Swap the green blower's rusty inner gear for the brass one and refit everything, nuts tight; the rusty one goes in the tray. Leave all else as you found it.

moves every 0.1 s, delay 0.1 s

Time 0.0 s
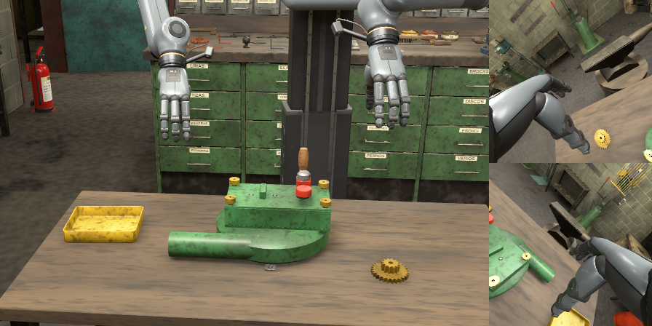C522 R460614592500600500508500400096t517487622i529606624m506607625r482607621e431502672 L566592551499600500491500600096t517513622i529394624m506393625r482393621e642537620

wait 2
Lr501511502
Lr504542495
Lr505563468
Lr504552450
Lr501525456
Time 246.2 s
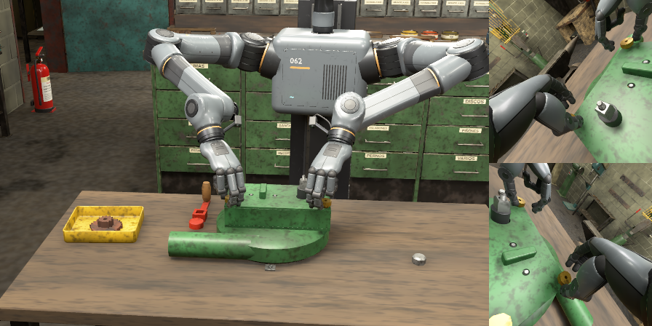C522 R491653578503600494544493410038t516517624i526571624m506571624r487540566e439586680 L544653575498600495545505589034t520479624i526429625m506429625r487460567e638583634

R513500496t502502500 L506501504505501497500t493504500
R509500493t502506500 L500500502t499498500
R503500490t501508500 L497500501t502496500
R501500488t500510500 Lt503495500
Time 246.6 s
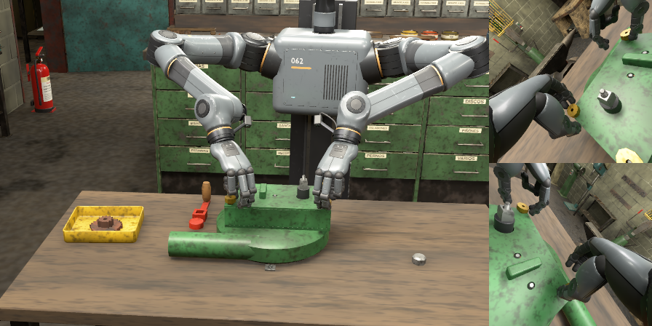C522 R496653576503600495544494410041t520514624i526571624m506571624r487540566e441587677 L546653577500600500545500589035t515481624i526429625m506429625r487460567e638582635

R496500486t498511499 L499500499
R490500486t495510499
R484500491t493508498
R480501498t492503499 L498500500
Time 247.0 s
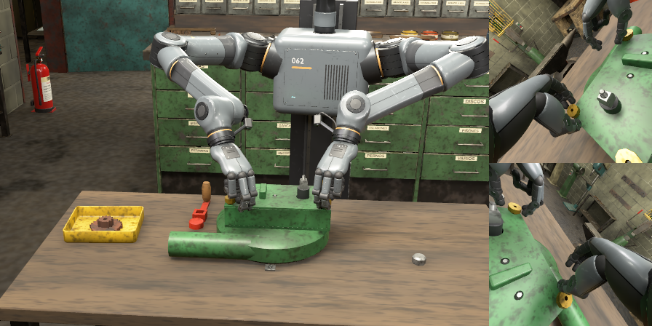C522 R494653571504600494544493410026t520529623i526571624m506571624r487540566e443588675 L546653576500600500545500589033t517478624i526429625m506429625r487460567e638582635

R478502504502500501500t494498500 L498500501
R478502508503500502500t496494501
R487501514503500501500t498492501
R498500518t501495501e493493513 L501500500
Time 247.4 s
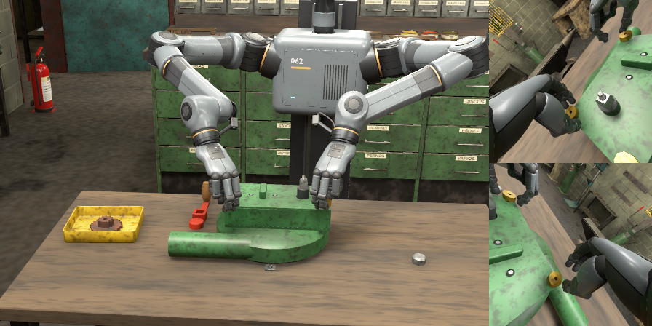C522 R486653574502600497544497410029t514526623i526571624m506571624r487540566e440587678 L545653577500600500545500589032t517478624i526429625m506429625r487460567e638582634

R507500518502500501500t503496500
R512500514503500502500t503498500
R509500508 L501500500
R503500502
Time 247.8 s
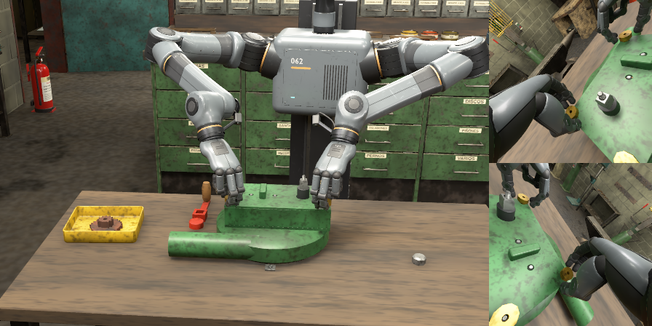C522 R489653580500600500544500410032t517522623i526571624m506571624r487540566e439585681 L545653577500600500545500589032t517478624i526429625m506429625r487460567e638582634

hold
R499500500
Rt500502500i500498500m500498500 Lt500497500i500503500m500503500
R500500500500501500500t500507500i499493500m500492500 L500499500500501500500t500492500i499509500m500509500
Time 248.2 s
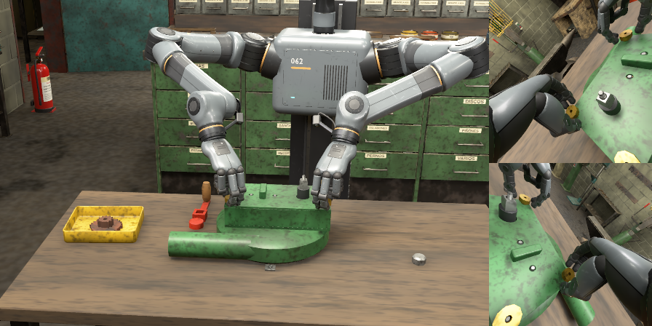C522 R489653580500600500544500410032t517523623i526571624m506571624r487540566e439585681 L546653577500600500545500589031t517477624i526429625m506430625r487460567e638582635

R501500500500503500500t500511500i499489500m500489500 L500499500500503500500t500488500i499512500m500512500
R501500500500504500500t500510500i499489500m500489500 L500500500500504500500t500495499i500503499m500502499
R500500500500505500500t501505499i500498499m500498499 L500500500500505500500t502482494i499508497m500506496r500500498
R500500501500509500500t503523491i499491496m500492495r500500498 L501500500500509500500t504465484i499516493m500514492r500500497
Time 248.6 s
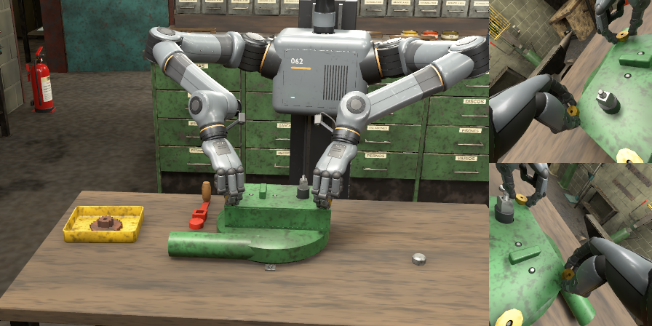C522 R490653580500600500539500408019t516528624i525564625m506563625r487540566e439585680 L546653577500600500550500586019t517471624i525435625m506436624r487460567e639582635

R500501501500514500500t505539480i499483492m500484490r500500497 L500499500500514500500t506457477i498523491m500520490
R500500500500519500500t506541478i498479491m500481490 L500499499500519500500t505459478r500500497
R500499499500523500500t508542478i498476490m500478489r500500497 L500499499500523501500t505458477i498525490m500521490r500500497e501493502
R500499499500525500500t509541478r500500497 L500499499500525501500r500500497
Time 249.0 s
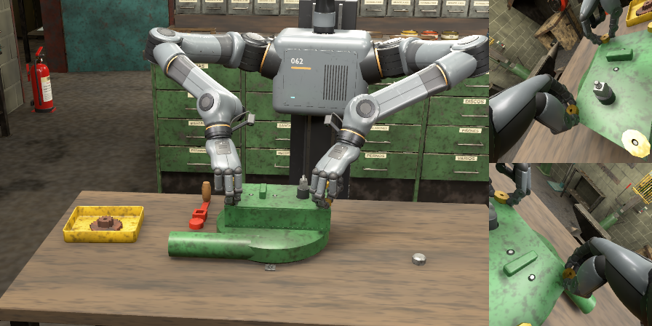C522 R490654580500600501512501401016t514531622i525564624m506564624r487540563e439586680 L546653577500600500572500570016t518468623i525435624m506437624r487460562e640581636

R500499499500525500500i498477491 L500499499500525500500r500500497
R499499500500525500500r500500497e506500491 L500499499500525499500
R499499500500524500500 L499499499500524500500r500499497
R499499500500518500500 L499499500500518500500
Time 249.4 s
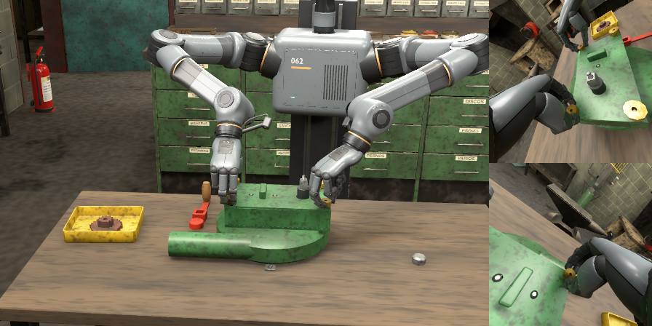C522 R490654580501600500476501403016t512531622i525563624m506564624r487541559e442587676 L546653576500600500592500540016t519468623i525435625m506438624r487459559e639581635

R499499500500512500500t513542477r500501498 L499499500500512500500
R498499501500510500500 L498499500500510500500r500499498
R498499501500509500500 L498499501500510500500
R500500500500498500500t514542477r500501499 L500500501500498500500
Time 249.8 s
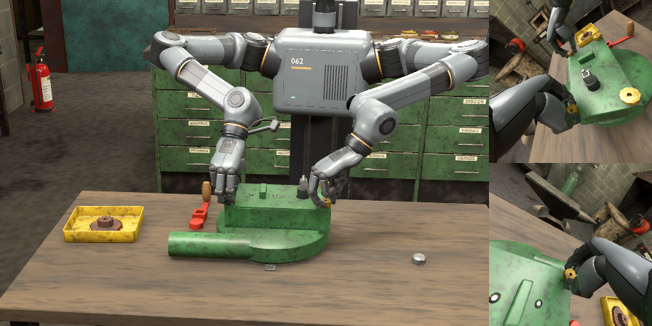C522 R490654580501600500461500408016t512531622i525563624m506564624r487541558e443587674 L546653576500600500597500525015t521468623i525435625m506438624r487458557e638585634

Lt500459477m500519490r500499500
hold
L499500500
hold
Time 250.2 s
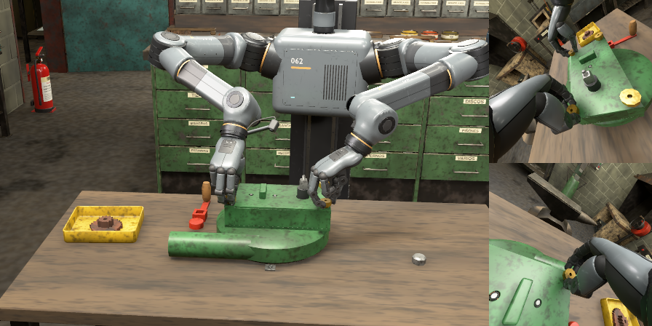C522 R490654580501600500466500406016t513531623i525563624m506564624r487542557e443587675 L546653576500600500595500530016t520468623i525435625m506438624r486457557e639584634

R500500500500501500500 L500500500500502500500
R500500500500505500500t514542477r500501499 L500500500500507500500
R500500500500509500500 L499500500500513500500
R500500500500511500500 L500499500500516500500
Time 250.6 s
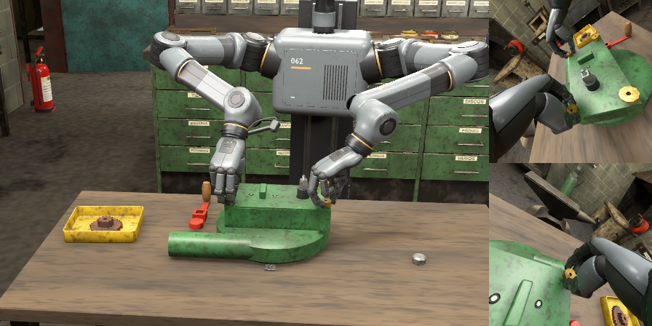C522 R490654580501600500460500408016t514531623i525563624m506564624r486543556e443588674 L546653576500600500598500521015t520468623i525435625m506438624r486457557e638586634

R500500500500511500500 L500499500500516500500
R500500501500511500500t514543476 L499500501500516500500t499459478
R500500501500511500500 L499499501500515500500
L500499501500510500500
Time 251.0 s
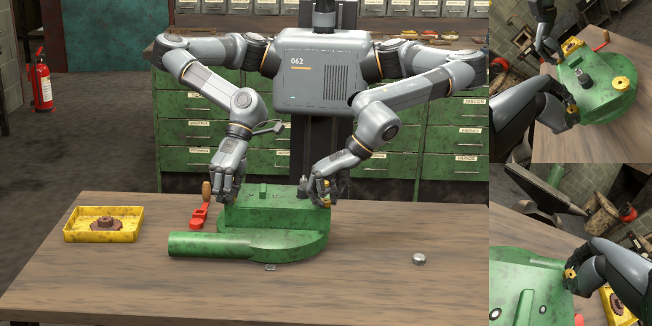C522 R490654580501600499447500415016t514531623i525563624m506564624r486543556e445588672 L546653576500600500600500499015t520468623i525434625m506438624r486457557e635590632

R500499501501503500500
hold
R500500501500502500500t515543476
R499500501 L499499501
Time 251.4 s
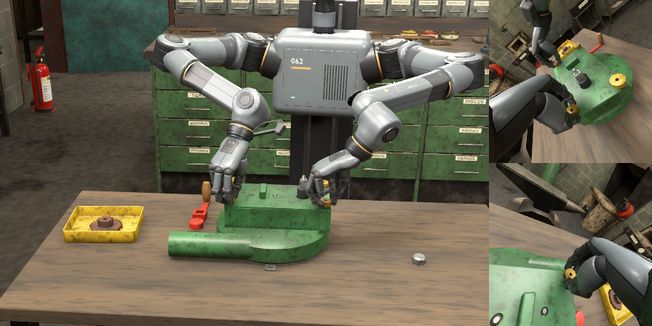C522 R490654580501600500445500416016t514531623i525563624m506564624r486543556e446588671 L546653576500600500600500496016t520468623i525434625m506438624r486457557e635591632

hold
Rt511534484i499483493m500483492 Lt498468485i498520493m500514493
R500499501t503513497i499494499m500494498 Lt498488496i500507498m500505498
Rt499500500i500501500m500501500 L499499501500502499500t500501500i500499500m500499500
R500499501t499499500i500501500m500501500 Lt500501500i500499500e496495499
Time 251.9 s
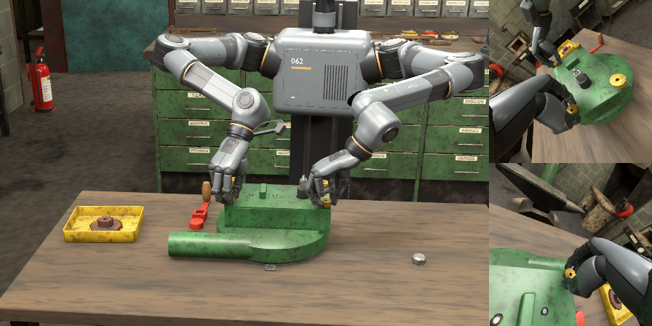C522 R490653580501600500445500416019t515529623i525564625m506565625r486543556e446588671 L546653576500600501600500496018t521470623i525433625m506438624r486457557e634591631

R499499501t500499500i500502500m500501500 Lt499501500i500498500m500498500
Rt501498500i500502500m500501500 L500499502t499501500i500498500m500498500
R500497501t501494500i500505500m500505500r500499502 L500497501t499506500i500495500m500494500r500501502
R500491501t502488500i501511500m500511500r500498506 L500491501t497512500i501490500m500487500r500501505
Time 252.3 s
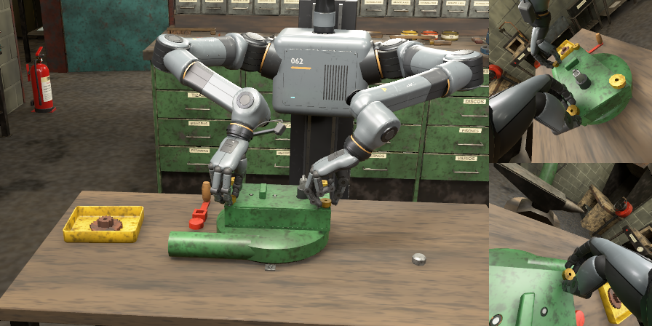C522 R490653580501600500444501417025t515526623i525568625m506568625r486543556e446588671 L546653576501600501600499495025t520473623i526430625m506434624r486457557e634589631

R500484502500498500500t501486500i501516499m500514500r500497506e499489504 L501485500t497514500i501490500m500485500r500502506
R497479506500489500500t501491500i501510500m500509500r500498507 L507480498500497500500t498508500i501495500m500491500r500502506
R493479513500478500500i500504500r500499505 L516479496500494500500t499503500m500498500r500501505
R488491522500466500500i500499500 L529492494500489500500t499500500
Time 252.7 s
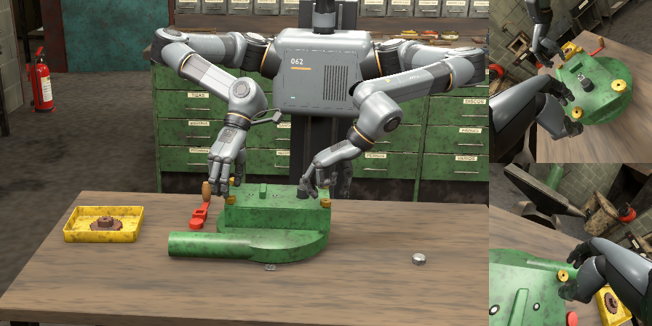C522 R488645583501600500459500409050t516514623i527581625m506580625r487540565e442584677 L549645575500600501600500499047t518485623i526422625m506421624r487460564e637586633

R484504528500457500500r500500502 L538509491500485500500r500500502
R483510528500456500500 L541519490500484500500e526500514
R485511526501458499500 L539521490500486500500e522498514
R486512524501461499500 L535521491500487500500
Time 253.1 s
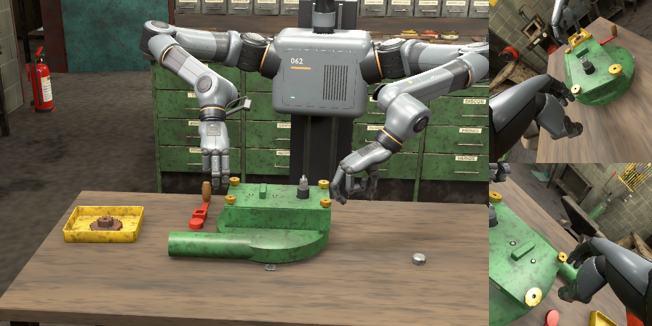C522 R482648595500600501521501402050t516513623i527580624m506580625r487540566e433582696 L566651572500600501598500521047t517485623i526422625m506422624r487460566e648586639

R486512522500463500500 L532520491500487500500
R486512522500465500500 L530518492500488500500
R486516523501464500500 L531520492500488500500
R487520523501462500500e496520500 L533520491499487500500
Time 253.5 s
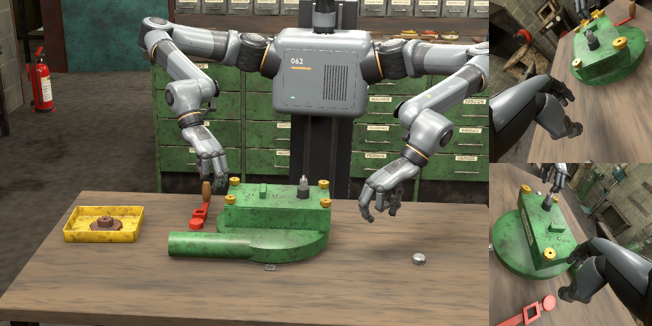C522 R475654604499600500569501428050t516513623i527580624m506580625r487540566e431582702 L580660568500600501592500539046t517485623i526422625m506422624r487460566e654587644

R487526523501461499500e496528496 L534521491500487500500
R486534524501461499500e498527492 L536522491500486500500
R488536522501465499500 L535522491500487499500
R492531516501475500500 L528517493500489499500
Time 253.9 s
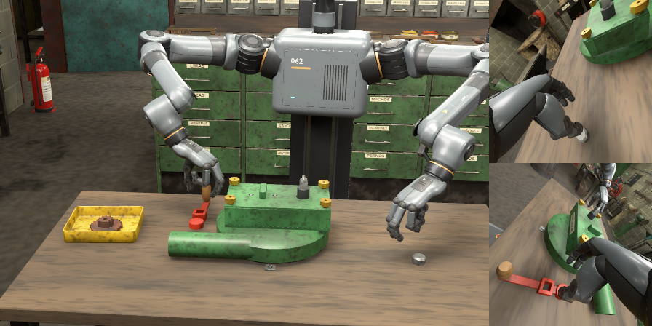C522 R469667614500600500597500476050t516513623i527580624m506580625r487540566e430593700 L595669565500600500582500557046t517485623i526422625m506422624r487460566e659589648

R496521510501485500500 L519512495500492500500
R498510505501493500500 L509505498
hold
hold
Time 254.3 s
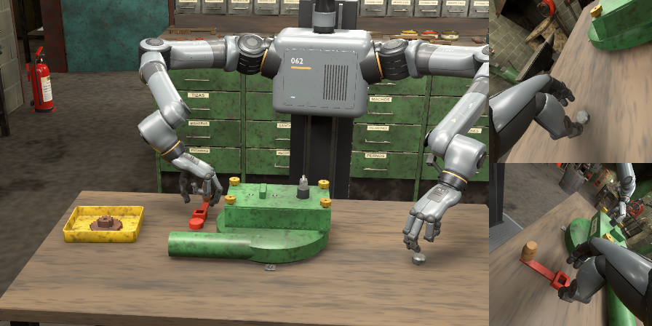C522 R468673617500600500599500490050t516513623i527580624m506580625r487540566e430596698 L600672563500600501578500563046t517485623i526422625m506422624r487460566e660589649

hold
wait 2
R501500500
hold
hold
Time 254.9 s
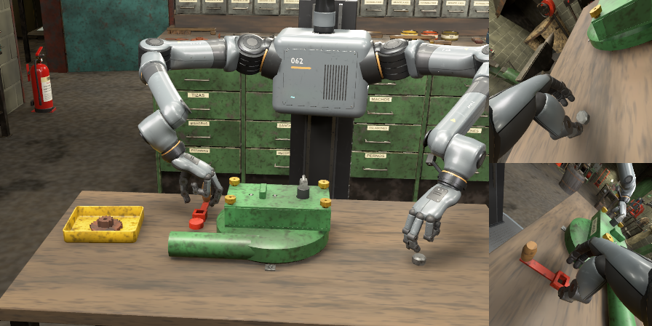C522 R468673617500600501599500489050t516513623i527580624m506580625r487540566e430596698 L600672563500600500578500563046t517485623i526422625m506422624r487460566e660589649

R500508499 L500508500
R500516499499501500500 L500516501499499500500
R500520500 L500520501
R499518500 L500519500e495505494
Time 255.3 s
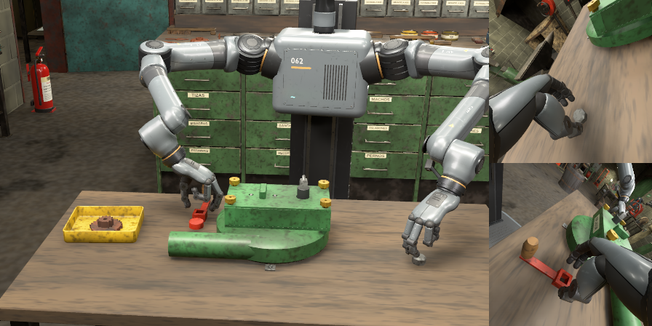C522 R468678617500600500599500489050t516513623i527580624m506580625r487540566e430599697 L600678564500600500577500563046t517485623i526422625m506422624r487460566e659591648

R500514500 L501515500
R500510500 L500510500
R500505500
hold
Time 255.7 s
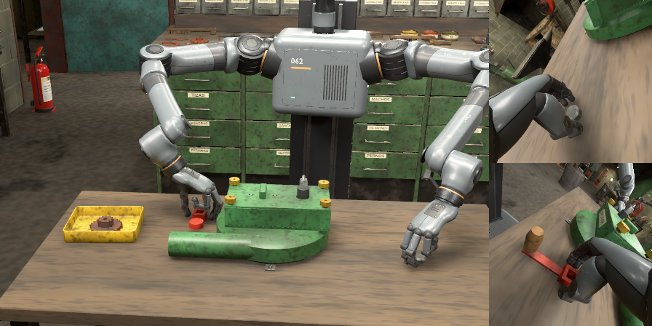C522 R468683616500600500599500489050t516513623i527580624m506580625r487540566e431601696 L600683564500600500578500563046t517485623i526422625m506422624r487460566e658593647

hold
L500500500
R500500500
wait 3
Lt500494500i499506499m500505500
L501500500t500489500i499512499m500511500
Lt500488500i499512500m500512500
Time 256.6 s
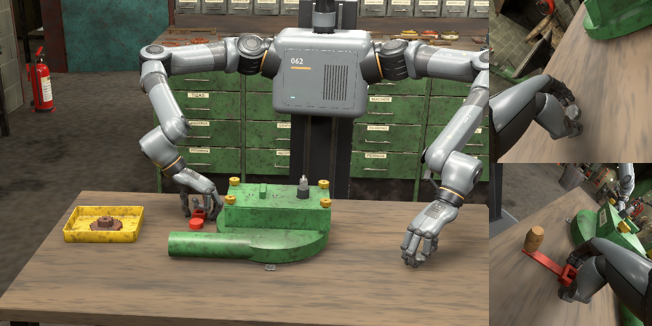C522 R468683616500600500599500489050t516513623i527580624m506580625r487540566e431601696 L600683564500600500577500563041t517482624i526425625m506425624r487460566e658593647

Lt500489500i499511500m500512500
Lt500499500i500499500m500499500
Lt502486495i500505497m500503497r500500498
Lt504471489i499512495m500509494r500500497
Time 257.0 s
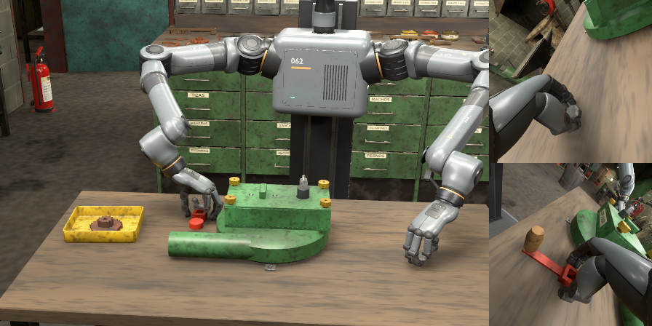C522 R468683616500600500599500489050t516513623i527580624m506580625r487540566e431601696 L601683564500600500577500563027t516475624i525432625m506433625r487460566e658593647

Lt504467486i499517494m500515493
Li499518494r500500497
Lt503474491i499518495m500514496r500500497
Lt503479493i499516496m500512496
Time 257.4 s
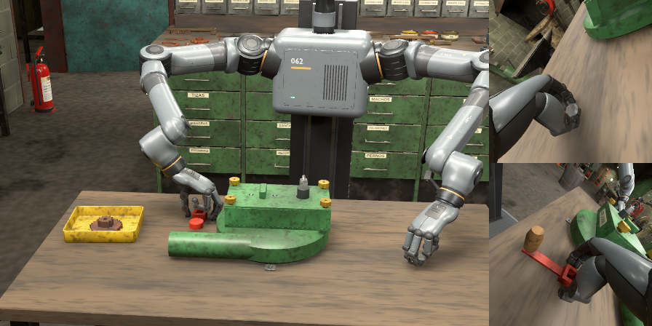C522 R468683616500600500599500489050t516513623i527580624m506580625r487540566e431601696 L601683564500600500577500563022t517471622i526431624m506434623r487460563e658593647

Lr500500497
Lm500511496
hold
Lt503477492r500499498
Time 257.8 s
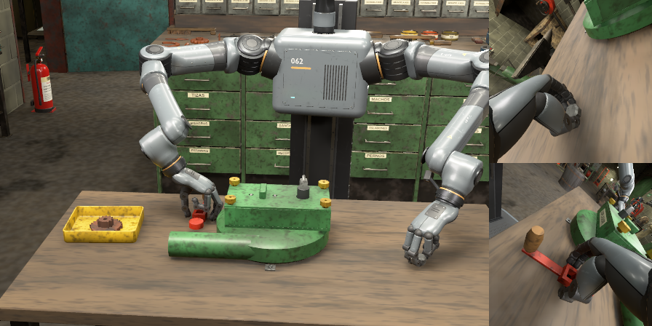C522 R468683616500600500599500489050t516513623i527580624m506580625r487540566e431601696 L601683564500600500577500563023t517472623i525432624m506435624r487460559e658593647

L500499501
hold
Lr500499499
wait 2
Rt501505500i500495500m500495500
hold
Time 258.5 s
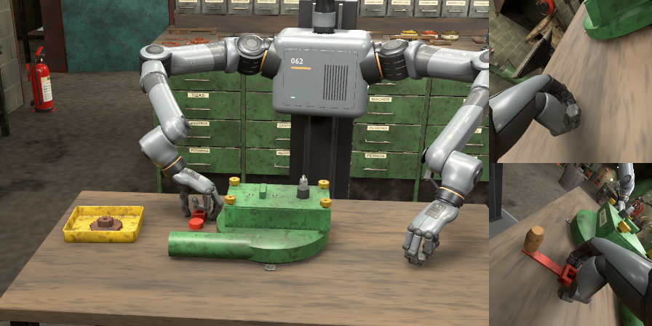C522 R468683616500600500599500489050t516513623i527580624m506580625r487540566e431601696 L601683564500600500577500563023t517472623i525432624m506434624r487458557e658593647

Rt500505500i500495500m500495500
Rt500504500i500496500m500495500
Rt500504500i500496500m500495500
Ri500496500m500495500
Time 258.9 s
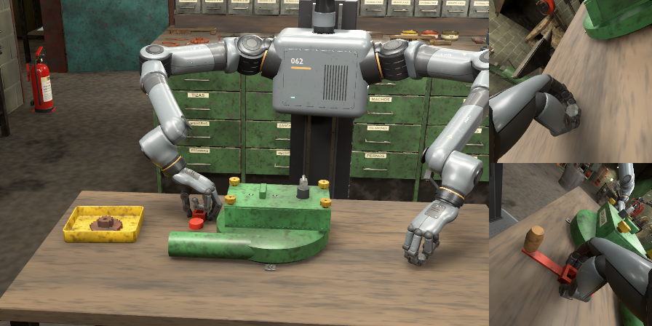C522 R468683616500600500599500489038t517519623i526573624m506573625r487540566e431601696 L601683564500600500577500563023t517472623i525432624m506434624r487458557e658593647

Rt500504500i500496500m500495500
Ri500496500m500495500
Rt500499500i500496500m500500499
Rt501510498i500496499m500494498
Rt503533489i499485496m500484494r500501498
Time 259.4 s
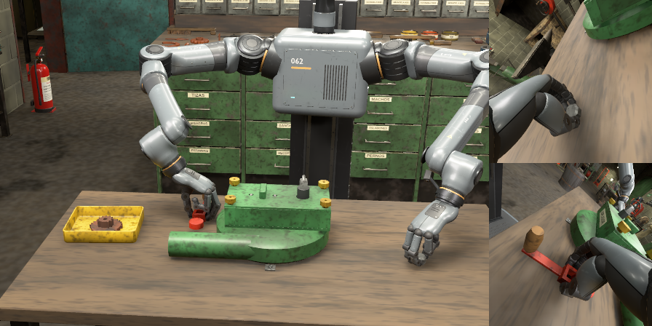C522 R468683616500600500599500489031t517521623i525569625m506569624r487540566e431601696 L601683564500600500577500563023t517472623i525432624m506434624r487458557e658593647

Rt507551475i498476491m500475489r500500497
Rt508554470i498473489m500473486
Rt509554469i498471488m500471485r500500497
Rr500500497
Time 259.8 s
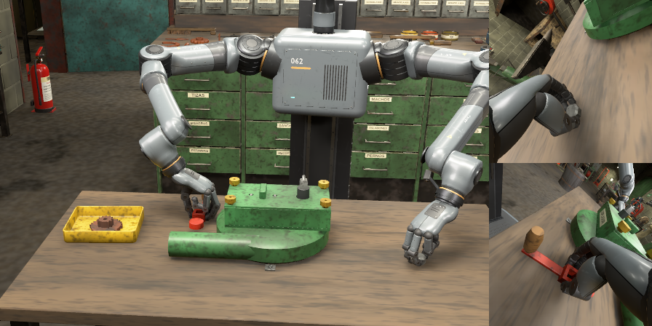C522 R468683616500600500599500489027t516525623i525568624m506568624r487540563e431601696 L600683564500600500577500563023t517472623i525432624m506434624r487458557e658593647

Rr500500497
Rr500500497
R501498500501500500500 L500497500
R500495500503500500500r500501497 L500492500
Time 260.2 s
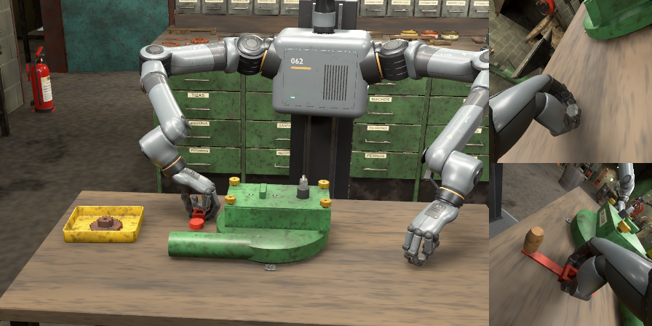C522 R468683616500600501599500489027t516525623i525568624m506568624r487540559e431601696 L601683564500600500577500563023t517472623i525432624m506434624r487458557e658593647

R500493499505500499500 L500488501500499500500
R500492499505500499500 L500485501
R501488500504500500500r500501499 L499480502500495499500t503476492i499516495r500499499
R501482500502500500500e500490498 L497474504500488500500t503472490i499518495m500513495
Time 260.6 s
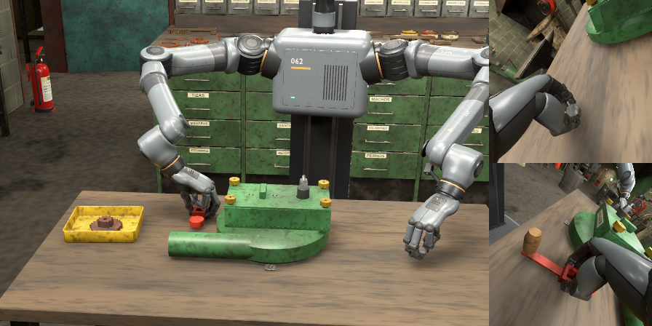C522 R468680616501600507599500489027t516525623i525568624m506568624r487541557e431601694 L600676564501600500575499566023t517472623i525432624m506434624r487458557e660589649

R503473499 L495471508501482500500t504469487i498520493m500515494
R507467498501500500500 L494470510501477500500t504467486i498521493
R511463497 L493469510500473500500e511495514
R515460495 L493466510499470500500
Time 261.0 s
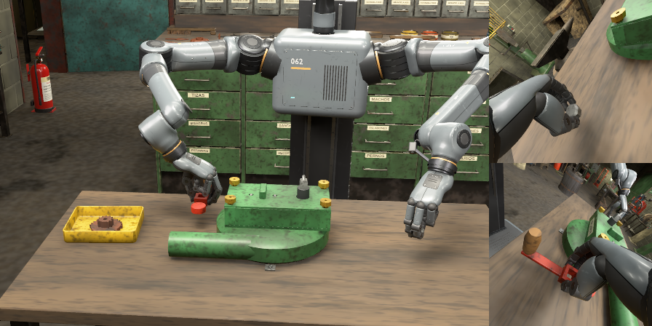C522 R471667615501600508599500489027t516525623i525568624m506568624r487542557e431595694 L598663567501600500549499587022t516472623i525433624m506435624r486457556e663584655

R519456492 L492463511499467500500
R523456491500499500500 L491462511500466501500
R526459490 L491462511500467501500
R531465488e508490483 L492465510500470500500
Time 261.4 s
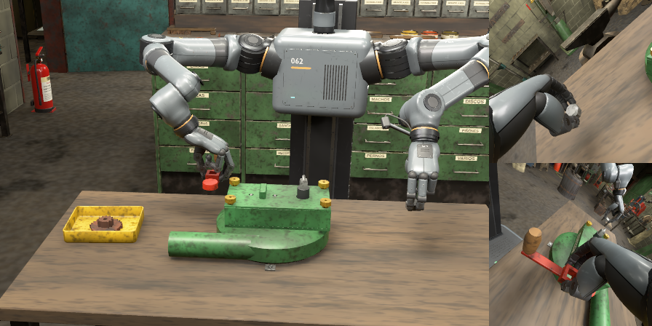C522 R481649611501600507599500490027t516525623i525568624m506568624r487542557e433591691 L594647572500600499502501600022t516472623i525433624m506435624r486457556e664582656

R537472485e510493479 L493470509500473500500
R542480483500499500500e513497474 L494476508501478500500
R544487482e516499470 L496482506501484500500
R546491482500499499500e518501470 L498491504501491499500
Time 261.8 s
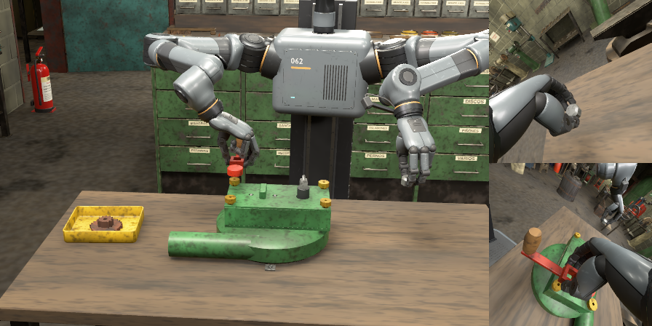C522 R498640605501600508600500491027t516525623i525568624m506568624r487542557e439589681 L592636575500600499469501595022t516472623i525433624m506435624r486457556e660579652

R547492482500499499500e521500469 L500497501
R546493482500499500500
R546493482500499500500t511554468r500501499
R544493483500499500500
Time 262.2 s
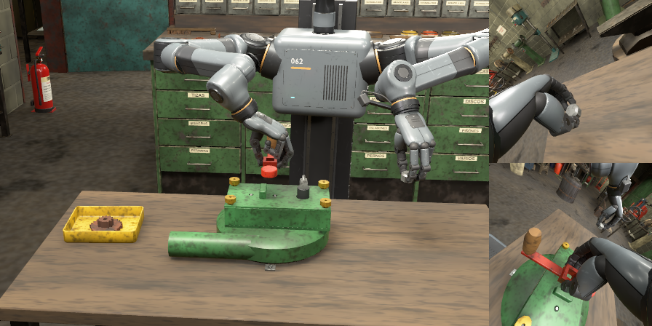C522 R519637597501600508600500492027t516525623i525568624m506568624r486542557e449589667 L592635575501600500466501594022t516472623i525433624m506435624r486457556e659578651

R541493484499499500500e527497476 L499499501
R531497488
R521502492
R510503497 Lt506467486
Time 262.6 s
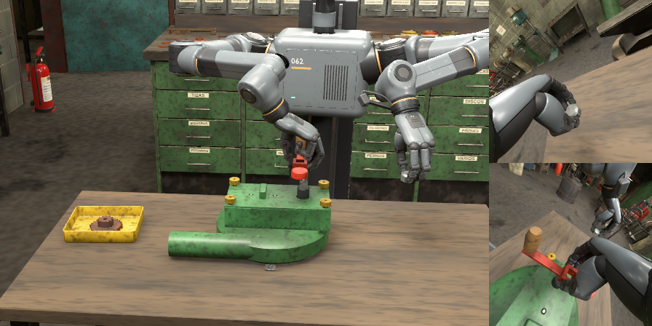C522 R533637591500600508600500494027t517525623i525568624m506568624r486543556e459589659 L592635576501600500466501594022t516472623i525433624m506435624r486457556e659578651

hold
hold
hold
hold
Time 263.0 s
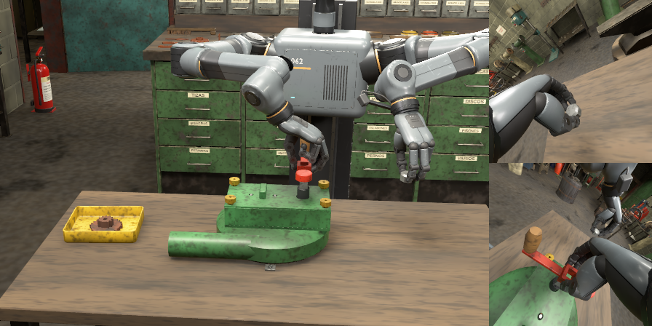C522 R534637591501600507600500493027t517525623i525568624m506568624r486543556e459590659 L591635576501600500466501594022t517472623i525432624m506435624r486457556e659578651

hold
hold
R500498501
R500498501501499500500
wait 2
